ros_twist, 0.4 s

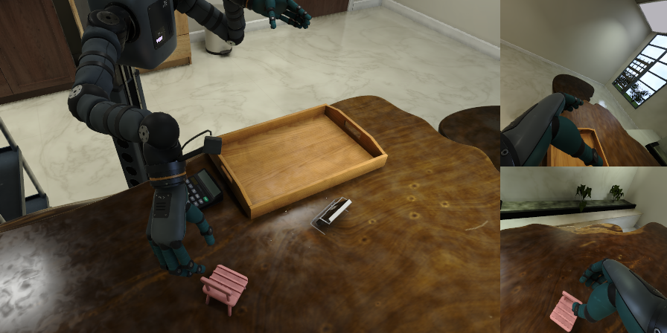R 501 -615 203, 42 11 -90, 0 -99 -12, 40, tips 15 19 125, 21 74 126, 4 74 125, -12 75 121, -28 77 110. L 479 101 338, 67 -67 -33, -71 -71 0, 96, tips 15 12 123, 21 -106 124, 4 -106 125, -13 -107 122, -28 -104 102. Camera 676 -915 736, -21 69 -69, 95 31 1

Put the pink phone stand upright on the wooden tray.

right_twist: {linear: {x: -0.001, y: 0.002, z: -0.048}, angular: {x: 0.00, y: 0.00, z: 0.00}}
right_gripper: {position: 0.040}
right_thumb: {thumb_x: 0.000, thumb_y: 0.000, thumb_z: 0.000}
right_index: {index_x: 0.000, index_y: 0.000, index_z: 0.000}
right_middle: {middle_x: 0.000, middle_y: 0.000, middle_z: 0.000}
right_ring: {ring_x: 0.000, ring_y: 0.000, ring_z: 0.000}
right_little: {little_x: 0.000, little_y: 0.000, little_z: 0.000}
left_twist: {linear: {x: -0.002, y: 0.000, z: -0.049}, angular: {x: 0.00, y: 0.00, z: 0.00}}
left_gripper: {position: 0.096}
left_thumb: {thumb_x: 0.000, thumb_y: 0.000, thumb_z: 0.000}
left_index: {index_x: 0.000, index_y: 0.000, index_z: 0.000}
left_middle: {middle_x: 0.000, middle_y: 0.000, middle_z: 0.000}
left_ring: {ring_x: 0.000, ring_y: 0.000, ring_z: 0.000}
left_little: {little_x: 0.000, little_y: 0.000, little_z: 0.000}
